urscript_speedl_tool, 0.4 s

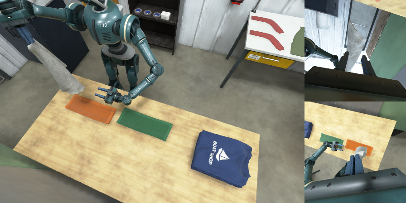R -602 488 599, 14 93 -35, -98 8 -17, 4. L -397 876 545, -95 -9 28, -29 0 -96, 39. Base. Camera 1936, -2 88 47, 100 3 0

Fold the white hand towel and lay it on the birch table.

speedl(in_tool([0.000, -0.003, -0.007, -0.01, 0.00, -0.46]), a=5) # right
rq_move(251) # right
speedl(in_tool([0.003, 0.003, 0.003, 0.02, -0.03, -0.01]), a=5) # left
rq_move(165) # left
set_base([0.000, 0.000, 0.000])
